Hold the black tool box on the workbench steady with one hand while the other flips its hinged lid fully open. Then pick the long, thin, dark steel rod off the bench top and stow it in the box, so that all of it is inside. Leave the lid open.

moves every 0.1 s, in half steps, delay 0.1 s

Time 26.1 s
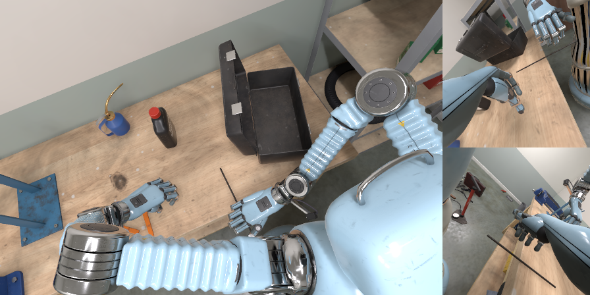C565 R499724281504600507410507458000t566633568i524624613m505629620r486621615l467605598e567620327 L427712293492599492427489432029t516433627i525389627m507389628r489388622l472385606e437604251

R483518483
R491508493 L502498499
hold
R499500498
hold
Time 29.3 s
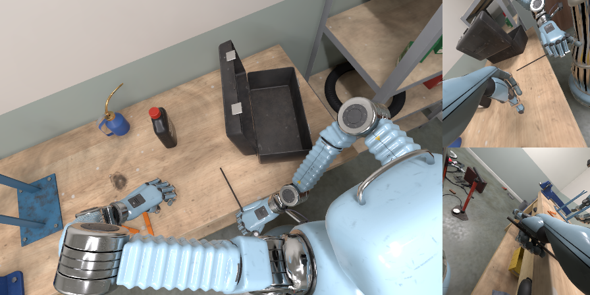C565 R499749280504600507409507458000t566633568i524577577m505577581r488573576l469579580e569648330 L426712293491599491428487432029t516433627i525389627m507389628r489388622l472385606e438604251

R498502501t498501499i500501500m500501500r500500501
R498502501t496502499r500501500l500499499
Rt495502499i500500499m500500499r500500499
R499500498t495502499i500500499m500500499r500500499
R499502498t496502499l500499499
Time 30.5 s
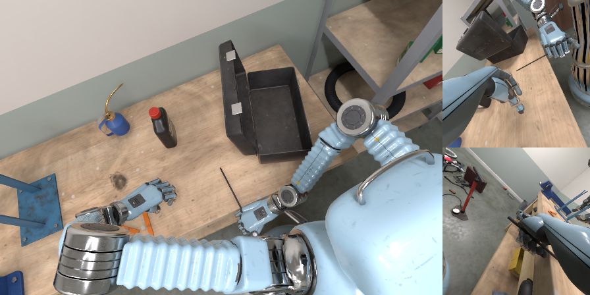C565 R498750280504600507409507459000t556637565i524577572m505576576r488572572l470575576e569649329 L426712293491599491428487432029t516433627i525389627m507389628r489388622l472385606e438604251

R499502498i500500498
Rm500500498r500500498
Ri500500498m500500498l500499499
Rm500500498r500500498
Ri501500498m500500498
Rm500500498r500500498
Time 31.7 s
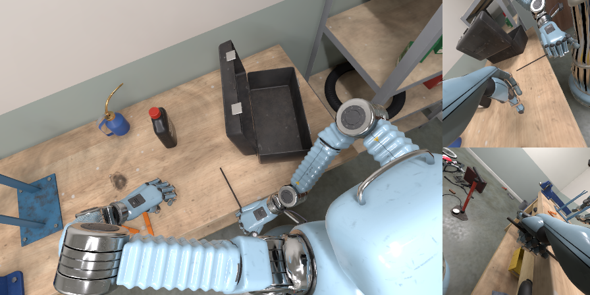C565 R498749280504600507409507459000t556637564i524576566m505576569r488572566l470573574e569649329 L426712293491599491428487432029t516433627i525389627m507389628r489388622l472385606e438604251

R500476500
R500472500i500500498m500500498r500500499
R501468502r500500499
R501466502m500500498
R497462508i500500498m500500498r500500498
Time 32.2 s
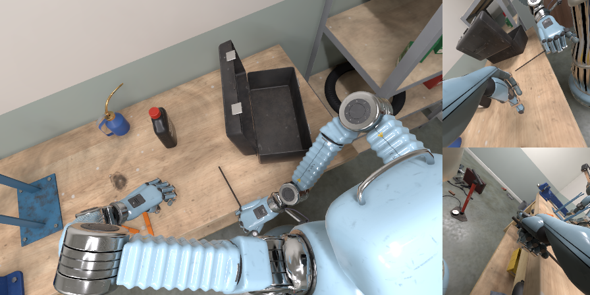C565 R498742280504600507409507459000t556637564i524576565m505575567r488572564l470573573e568642330 L426712293491599491428487432029t516433627i525389627m507389628r489388622l472385606e438604251

R494460513
R493460520m500500498
R491462521i501500498
R492472518m500500498r499500498
R496482512m500500498
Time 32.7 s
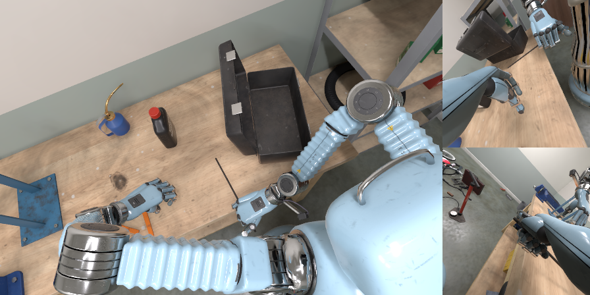C565 R496732284504600507409507459000t556637564i524574564m506574566r488571563l470573573e569632330 L426712293491599491428487432029t516433627i525389627m507389628r489388622l472385606e438604251

Ri500500498
R501496502m500500498r500500498
hold
Ri500500498m500500498
R500498500m500500498r500500498
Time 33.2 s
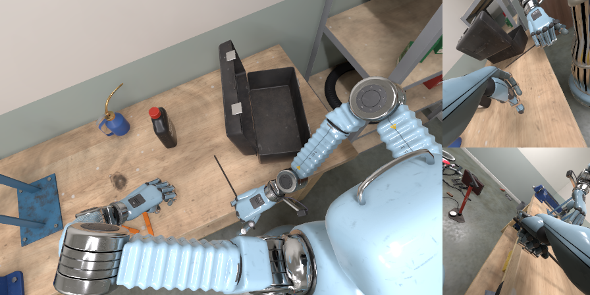C565 R495730285504600507409507459000t556637564i524573563m506573565r487570561l470573573e570629330 L426712293491599491428487432029t516433627i525389627m507389628r489388622l472385606e438604251

R498492501
R494482502i500500498m500500498
R488466507502498499500r500500498
R483450511502494499500m500500498
R478434515502492499500i500500498m500500498
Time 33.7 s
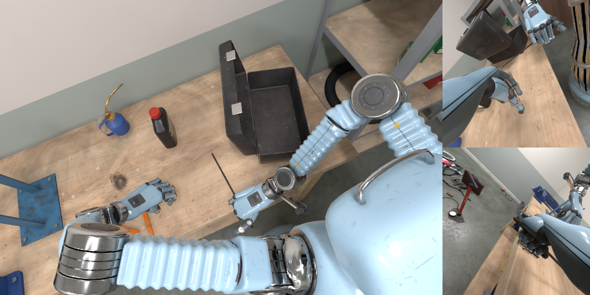C565 R493725287504600508410507457000t556637564i524572561m506572564r487569560l470573573e569625329 L426712293491599491428487432029t516433627i525389627m507389628r489388622l472385606e438604251

R475420518501494497500r500500498
R474412521499494498500m500500498
R479408523500494500500i500500498m500500498
R486406525502496499500r500500498
R491406527501498497500m500500498
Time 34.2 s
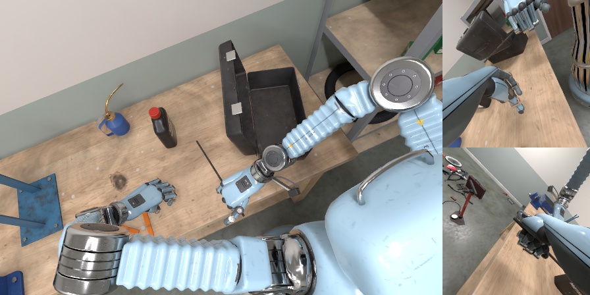C565 R487702292505599509413509452000t556637564i524571560m506571562r487568559l470573573e569605323 L426712293491599491428487432029t516433627i525389627m507389628r489388622l472385606e438604251

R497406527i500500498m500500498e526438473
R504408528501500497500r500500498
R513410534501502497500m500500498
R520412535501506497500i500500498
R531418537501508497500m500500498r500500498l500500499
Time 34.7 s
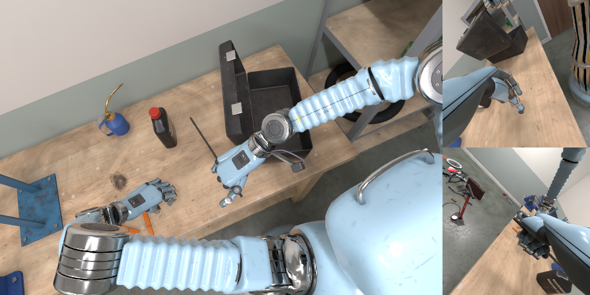C565 R488677300507599509413511453000t556637564i524570559m506570561r487567557l470573573e576587314 L426712293491599491428487432029t516433627i525389627m507389628r489388622l472385606e438604251

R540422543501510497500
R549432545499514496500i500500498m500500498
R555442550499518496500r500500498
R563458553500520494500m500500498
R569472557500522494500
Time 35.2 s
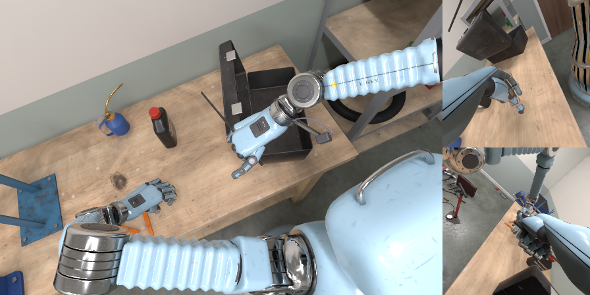C565 R501658313511599508407513464000t556637564i524569557m506569559r487566556l470573572e591575307 L426712293491599491428487432029t516433627i525389627m507389628r489388622l472385606e437604251

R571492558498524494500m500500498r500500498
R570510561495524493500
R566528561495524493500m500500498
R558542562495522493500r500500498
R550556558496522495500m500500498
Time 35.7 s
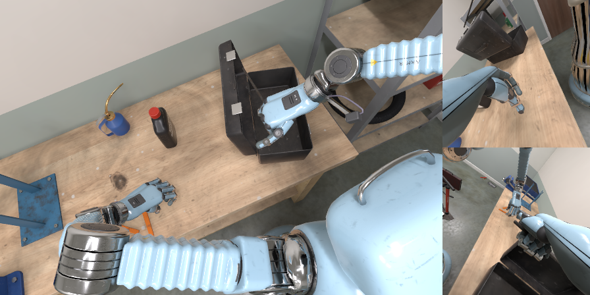C565 R519660328517599501403517485000t556637564i524569557m506568558r487565555l470573572e604573305 L426712293491599491428487432029t516433627i525389627m507389628r489388622l472385606e438604251

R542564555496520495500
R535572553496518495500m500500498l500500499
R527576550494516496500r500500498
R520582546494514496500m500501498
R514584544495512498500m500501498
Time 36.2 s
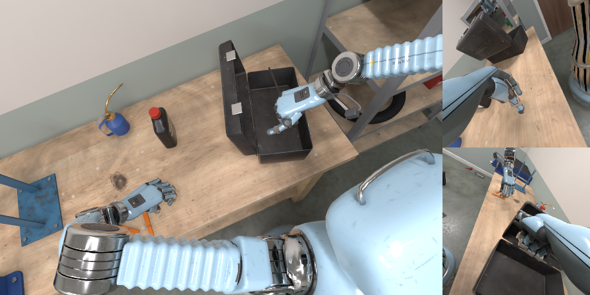C565 R529679342520598491402520500000t556637564i524569557m506567556r487564553l470573571e606582314 L426712293491599491428487432029t516433627i525389627m507389628r489388622l472385606e438604251

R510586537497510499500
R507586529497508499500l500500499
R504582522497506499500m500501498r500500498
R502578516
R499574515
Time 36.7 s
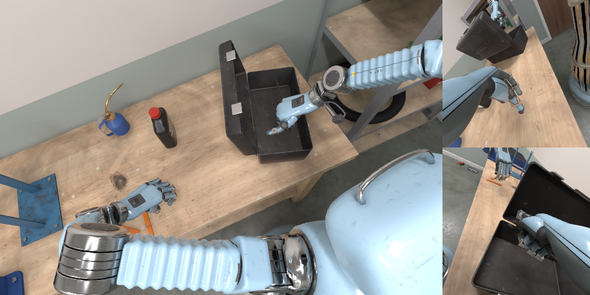C565 R531702351521597485403522507000t556637564i524569557m506566555r487564552l470573570e604598326 L426712293491599491428487432029t516433627i525389627m507389628r489388622l472385606e438604251

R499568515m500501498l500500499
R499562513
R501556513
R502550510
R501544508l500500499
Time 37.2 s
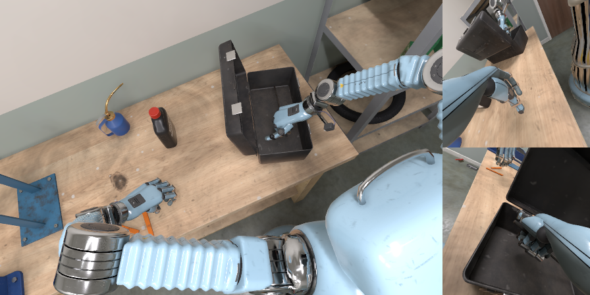C565 R531720354521597485403522507000t556637564i524569557m506566554r487564552l470572570e602614333 L426712293491599491428487432029t516433627i525389627m507389628r489388622l472385606e438604251

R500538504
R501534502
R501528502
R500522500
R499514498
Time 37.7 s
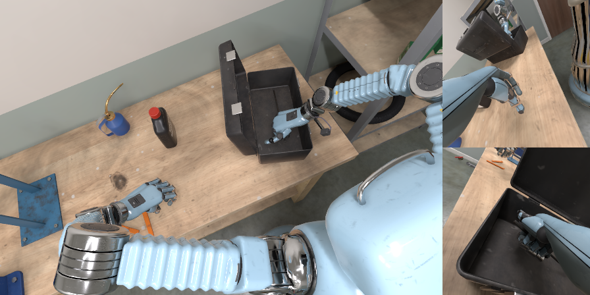C565 R531730355521597486403522507000t556637564i524569557m506566554r487564552l470572569e601623335 L426712293491599491428487432029t516433627i525389627m507389628r489388622l472385606e438604251

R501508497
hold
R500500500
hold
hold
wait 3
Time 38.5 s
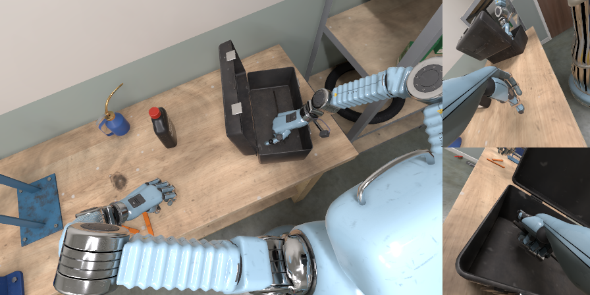C565 R531732355521597486403522507000t556637564i524569557m506566554r487563552l470572569e601625335 L426712293491599491428487432029t516433627i525389627m507389628r489388622l472385606e438604251

R500498500
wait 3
Rt501500501i500499503m500499504r500499503l500501502
Rt504499502i499505527m500504531r501504530l499506514
Rt506498502i499535551m500534558r500533556l497525526
Rt507498502i501553549m500560556r499552554l495526523
Rt507497502i501548527m500557534r498547531l497525513
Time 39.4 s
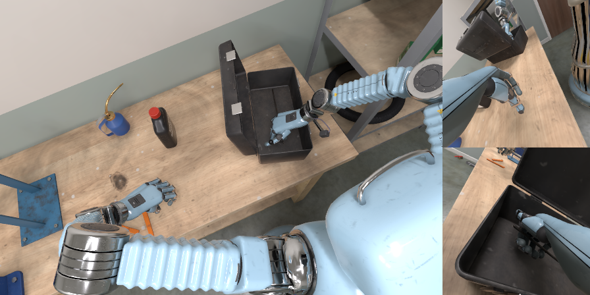C565 R531732355521597486403522507000t560636566i523583598m505579600r488576596l467586590e601625335 L426712293491599491428487432029t516433627i525389627m507389628r489388622l472385606e438604251

Rt504498501r499526509l500515504
Ri500510500m500514502r499514502l501513502
Rl502512501
hold
R499500498498502501500
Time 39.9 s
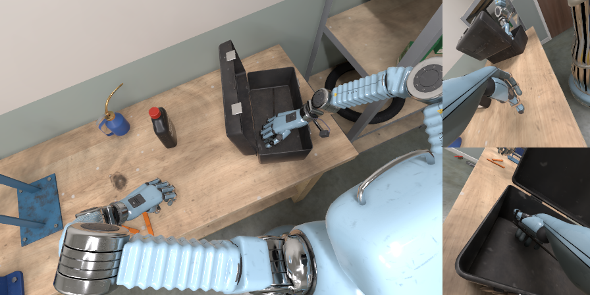C565 R531732355521597486403522507000t566633568i524623612m506629620r486620615l467613598e601625335 L426712293491599491428487432029t516433627i525389627m507389628r489388622l472385606e438604251

R501500497496502500500l500497500
R501498497494500500500l499492499
R500498500494498500500l499492499
R500500500492500501500
R501500497490500502500
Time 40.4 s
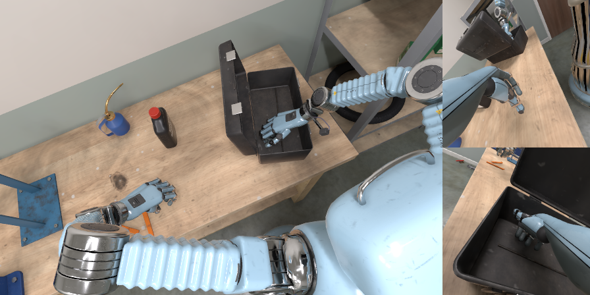C565 R531731355521596481403522506000t566633568i524624612m506629620r486621615l467607597e600626336 L426712293491599491428487432029t516433627i525389627m507389628r489388622l472385606e438604251

R501498497490500502500l500499500
R502500499490500502500
R500500500490500502500
R499500498489500500500
R501500497489500500500
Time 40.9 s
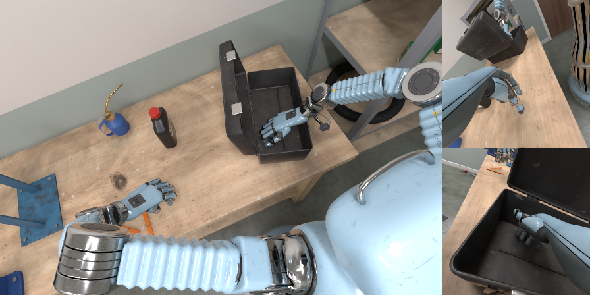C565 R531731354519594472402521504000t566633568i524624612m506629620r486621615l467606597e600629336 L426712293491599491428487432029t516433627i525389627m507389628r489388622l472385606e438604251

R502500499490500502500
R502498499492500501500
R500498500494500500500
R500498500494500500500
hold
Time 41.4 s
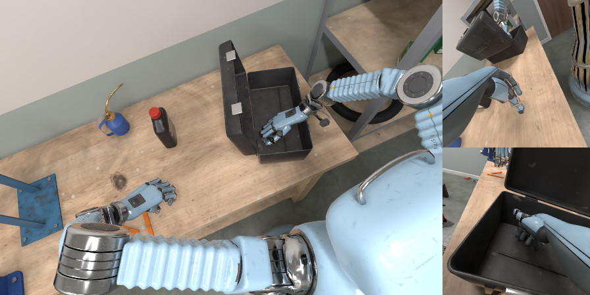C565 R531731354519591464402521502000t566633568i524624612m506629620r486621615l467606597e599631336 L426712293491599491428487432029t516433627i525389627m507389628r489388622l472385606e438604251

hold
hold
hold
hold
R502492499
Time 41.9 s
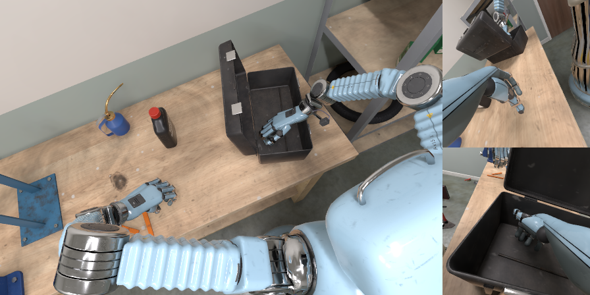C565 R531731354519591463402521502000t566633568i524624612m506629620r486621615l467606597e599632336 L426712293491599491428487432029t516433627i525389627m507389628r489388622l472385606e438604251

R503480501
R503464503
R504448505
R507434506
R509422507
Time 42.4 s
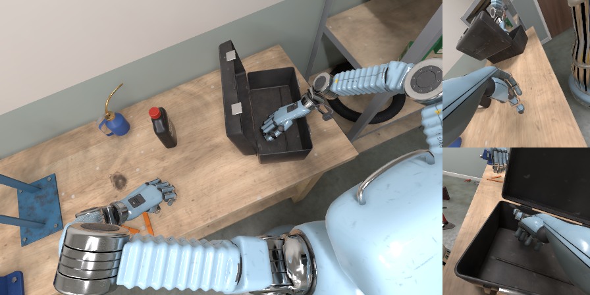C565 R531722354519591463402521502000t566633568i524624612m506629620r486621615l467606597e600626336 L426712293491599491428487432029t516433627i525389627m507389628r489388622l472385606e438604251

R514414508498502501500
R517408506499502503500
R524404506500502506500
R529402504499502509500
R535402502500504511500
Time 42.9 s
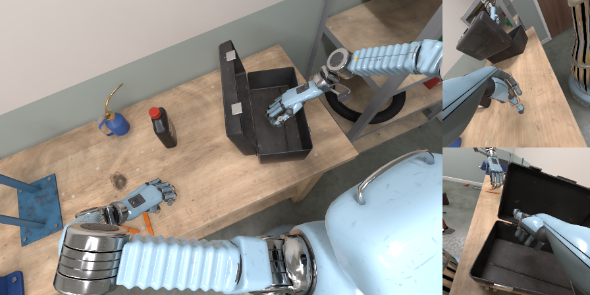C565 R536697356515592464402518504000t566633568i524624612m506629620r486621615l467606597e606610331 L426712293491599491428487432029t516433627i525389627m507389628r489388622l472385606e438604251

R537404503501506513500
R537412501501504513500
R533424502501504513500
R522444502499502509500
R513466501498502505500
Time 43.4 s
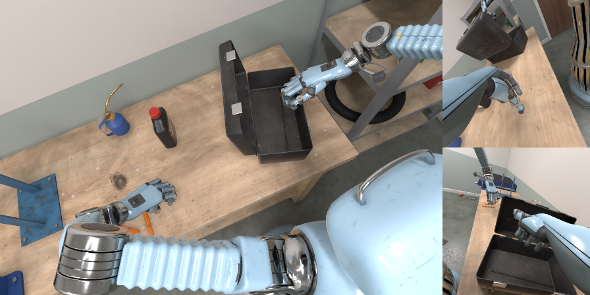C565 R544674357503593465401506508000t566633568i524624612m506629620r486621615l467606597e621598322 L426712293491599491428487432029t516433627i525389627m507389628r489388622l472385606e437604251

R507484502
hold
hold
hold
hold
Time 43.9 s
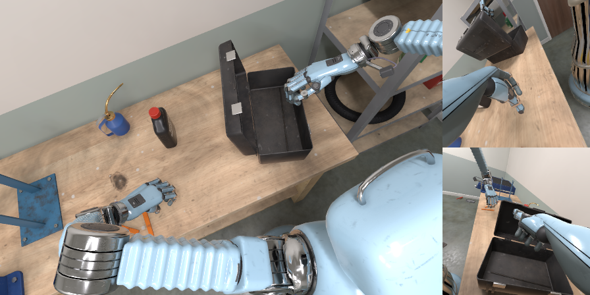C565 R546671357501593464400505509000t566633568i524624612m506629620r486621615l467606597e624597321 L426712293491599491428487432029t516433627i525389627m507389628r489388622l472385606e438604251

hold
hold
hold
hold
hold
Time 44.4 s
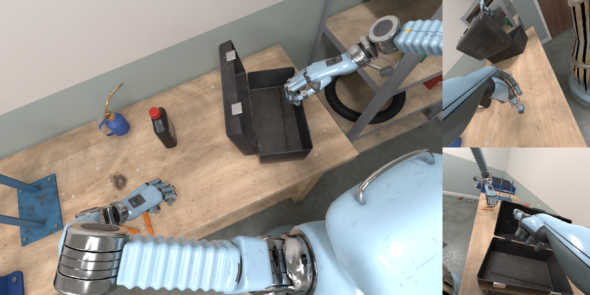C565 R546671357501593464400505509000t566633568i524624612m506629620r486621615l467606597e624597321 L426712293491599491428487432029t516433627i525389627m507389628r489388622l472385606e438604251

done
